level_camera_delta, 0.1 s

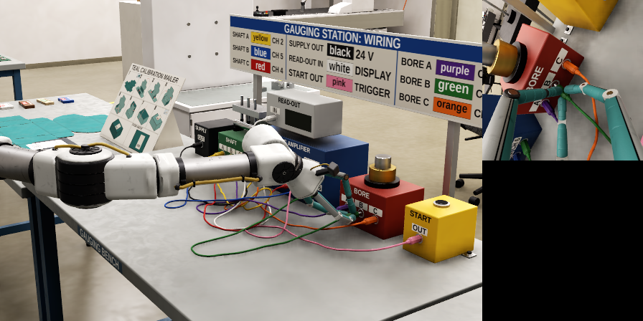R 239 550 1442, 67 63 39, -55 77 -32, 7, tips 0 -7 198, 9 5 199, -12 6 198. Base. Camera 1447, 0 28 96, 100 1 0

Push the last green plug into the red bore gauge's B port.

R504500503500500499507t500502500i472495488m528494489 B500500500
